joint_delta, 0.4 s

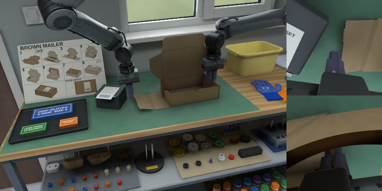R joints 20 25 -57 85 -67 -57 113, 333 -115 859, 1 0 -100, 9 -100 0, 10. L joints 17 53 -61 96 -52 -36 105, 296 292 857, 0 -6 -100, -4 -100 6, 0. Torso joints 646. Base. Camera -637 348 1376, 87 -10 -49, -15 -99 -6

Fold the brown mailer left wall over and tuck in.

R499500496496510502493499 L477464500423565512497501 B500500500
